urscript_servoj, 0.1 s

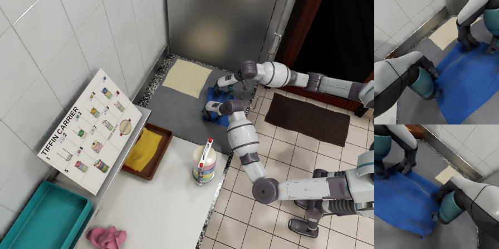R joints 67 32 -32 90 37 -75 17, 854 -222 21, 0 1 -100, 98 20 0, 33, tips 21 31 154, 30 90 154, 6 79 155. L joints 81 17 -56 85 29 -76 41, 856 -42 21, 0 0 -100, -98 19 0, 32, tips 21 -32 153, 30 -87 155, 6 -81 154. Torso joints 446. Base. Camera 629 892 1519, 20 -47 -86, -92 -39 0
servoj([1.1745, 0.5573, -0.5536, 1.5793, 0.6433, -1.3103, 0.2995]) # right
rq_move(185) # right
set_thumb([0.021, 0.031, 0.154]) # right
set_index([0.030, 0.090, 0.154]) # right
set_middle([0.006, 0.079, 0.155]) # right
servoj([1.4102, 0.3017, -0.9825, 1.4815, 0.5020, -1.3341, 0.7216]) # left
rq_move(187) # left
set_thumb([0.021, -0.032, 0.153]) # left
set_index([0.030, -0.087, 0.155]) # left
set_middle([0.006, -0.081, 0.154]) # left
set_torso([0.446])
set_base([0.000, 0.000, 0.0000])

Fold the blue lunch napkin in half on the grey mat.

servoj([1.1678, 0.5585, -0.5535, 1.5804, 0.6395, -1.3020, 0.3000]) # right
rq_move(224) # right
set_thumb([0.021, 0.037, 0.153]) # right
set_index([0.030, 0.089, 0.155]) # right
set_middle([0.006, 0.073, 0.154]) # right
servoj([1.4083, 0.3016, -0.9838, 1.4779, 0.5031, -1.3341, 0.7200]) # left
rq_move(202) # left
set_thumb([0.021, -0.036, 0.154]) # left
set_index([0.030, -0.087, 0.154]) # left
set_middle([0.006, -0.077, 0.155]) # left
set_base([0.000, 0.000, -0.0001])
